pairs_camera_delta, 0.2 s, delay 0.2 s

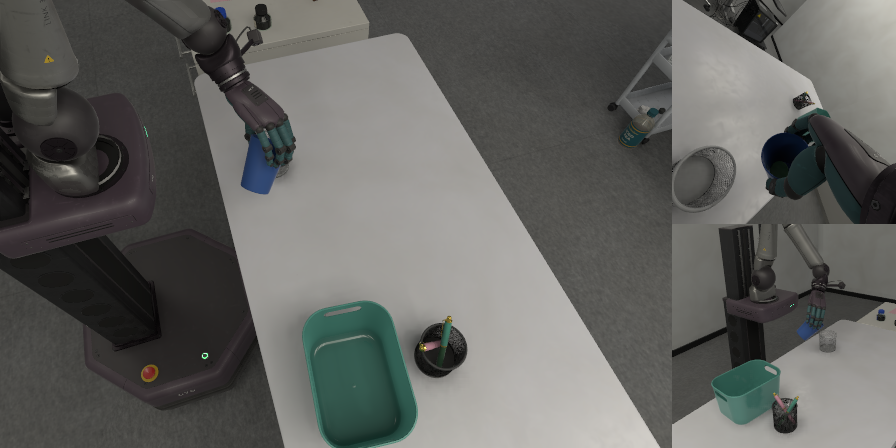R -130 -144 880, -6 71 70, 86 39 -33, 61, tips 15 8 124, 21 83 125, 4 86 125, -12 82 121, -28 81 110. Camera 1574, 2 -50 -87

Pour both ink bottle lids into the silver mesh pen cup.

position x=-15 y=-19 z=+7 rotation rx=-6.7 ry=-18.2 rz=-7.1 grip=-15 thumb thumb_x=+0 thumb_y=+23 thumb_z=-3 index index_x=+0 index_y=-13 index_z=-1 middle middle_x=+0 middle_y=-7 middle_z=-1 ring ring_x=+1 ring_y=-4 ring_z=+0
